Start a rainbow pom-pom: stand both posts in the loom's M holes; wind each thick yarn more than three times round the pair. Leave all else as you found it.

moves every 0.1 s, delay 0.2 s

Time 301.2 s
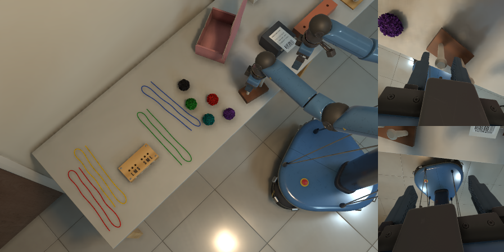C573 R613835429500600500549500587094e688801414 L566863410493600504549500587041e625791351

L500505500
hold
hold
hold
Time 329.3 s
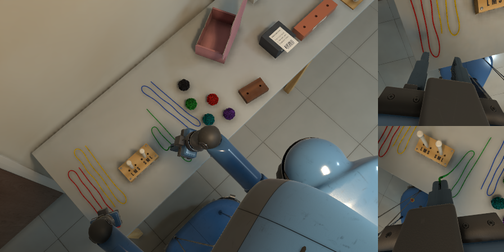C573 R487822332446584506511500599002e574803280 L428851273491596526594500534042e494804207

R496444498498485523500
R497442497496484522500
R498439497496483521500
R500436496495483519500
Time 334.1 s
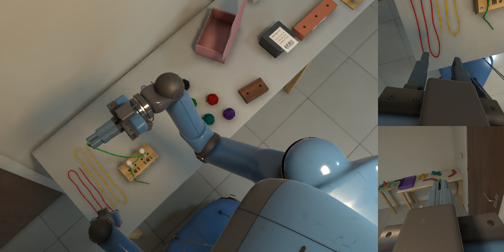C573 R441708303422499438438500578002e517781321 L428851273491596526594500534042e494804207

R497502500
R500500501
hold
hold
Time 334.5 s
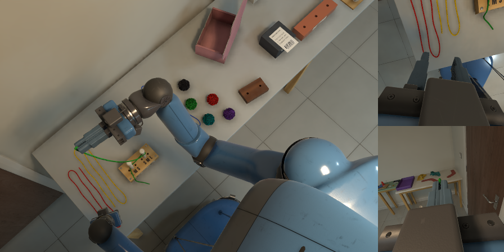C573 R436710302421499438438500579002e515781318 L428851273491596526594500534042e494804207

R490505500
R480511502
R470523511
R465534523
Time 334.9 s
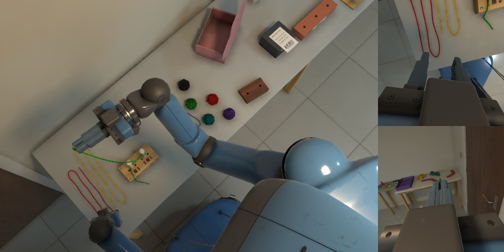C573 R433712302422499438438500578002e515781318 L428851273491596526594500534042e494804207

R473537536500501500500
R486535546
R506525552500501499500
R524513553501501499500
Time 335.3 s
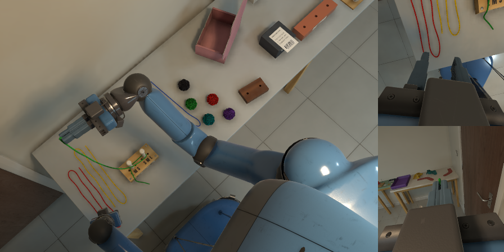C573 R420726314421499438438500579002e515781318 L428851273491596526594500534042e494804207

R537505550
R544502545501501499500
R548501542
R549503539
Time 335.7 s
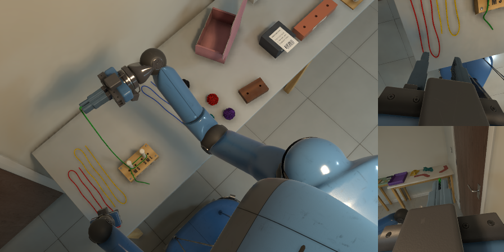C573 R432732337421500439439500579002e522781328 L428851273491596526594500534042e494804207

R551511530500501499500
R552520518
R547531497501500499500
R539540477501500499500
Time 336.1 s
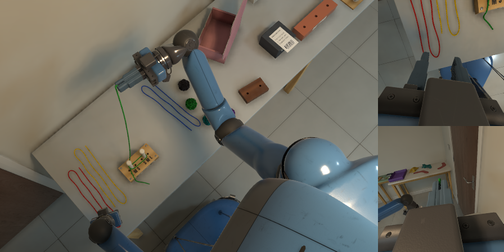C573 R454736353419502441441500581002e534783334 L428851273491596526594500534042e494804207

R530544464501501499500
R519542458501501499500
R498530452501501498500
R476517448501501498500
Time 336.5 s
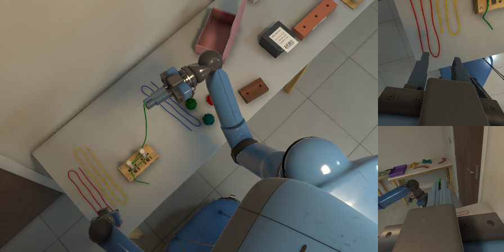C573 R470753343418503443443500582002e548795321 L428851273491596526594500534042e494804207

R461508450502502498500
R453503455502502498500
R449503459501502498500
R447506463501502498500
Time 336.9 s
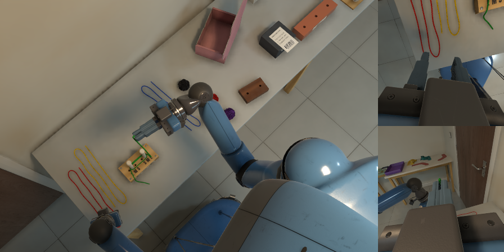C573 R459760321417507445444500583002e552801305 L428851273491596526594500534042e494804207

R445515474502503497500
R444525489502505496500
R451536508502506496500
R463544525503506496500
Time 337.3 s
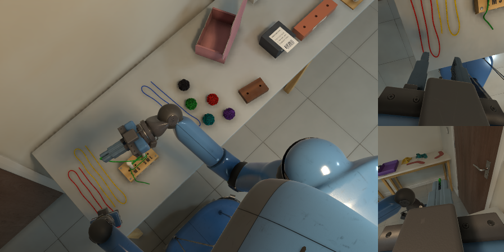C573 R435766307416511448447500585002e544800301 L428851273491596526594500534042e494804207

R481541542503505496500
R500532553502505495500
R522518555502505495500
R539506551503504495500
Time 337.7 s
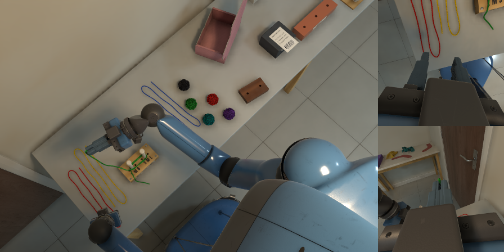C573 R422783321413518455454500589002e537797305 L428851273491596526594500534042e494804207

R547502547503504495500
R549503544502504495500
R552509538501504496500
R553517530501504497500
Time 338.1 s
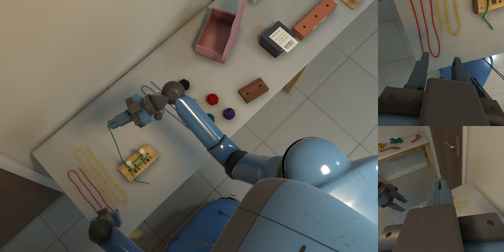C573 R439787343412526461460499592002e542797310 L428851273491596526594500534042e494804207

R550529511502504496500
R546540492502505494500
R538546476503506491500
R527548465504506489500
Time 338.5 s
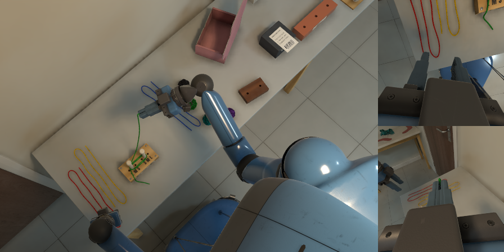C573 R462797352411533468466500594002e553800308 L428851273491596526594500534042e494804207

R509540455503506489500
R492529448502506491500
R475518447502504494500
R462509450501503496500
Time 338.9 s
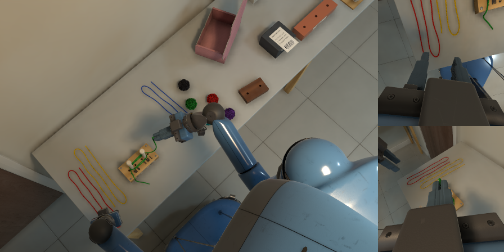C573 R470816335415548478475500597002e566804288 L428851273491596526594500534042e494804207

R453504456500503497500
R447502462500502498500
R443508469500503496500
R442517478501504493500
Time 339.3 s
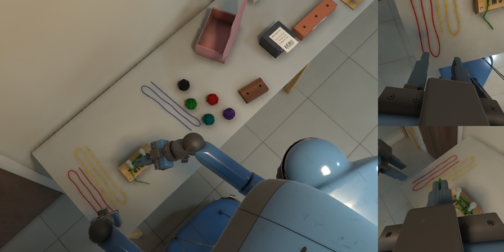C573 R453820314417553484481500598002e571804284 L428851273491596526594500534042e494804207

R444528492501506490500
R451537507501508488500
R470536528501507490500
R492529546501505492500
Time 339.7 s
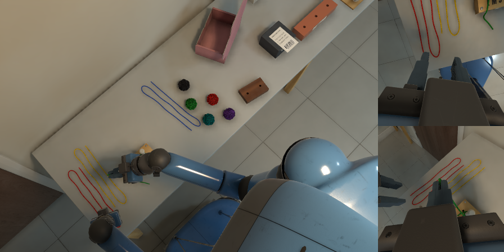C573 R428830308423563491488500599002e553803290 L428851273491596526594500534042e494804207

R517514553
R536501553500502499500
R546499550500502499500
R548505546500503496500
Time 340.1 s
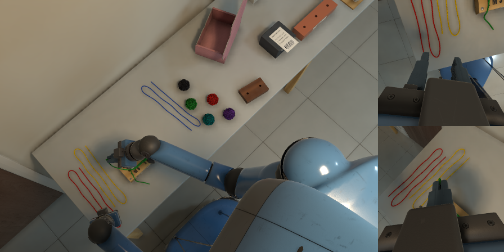C573 R429840327429570496494500600002e542800296 L428851273491596526594500534042e494804207

R547516543501505492500
R545527540501506490500
R546537527500506490500
R546543510500506492500
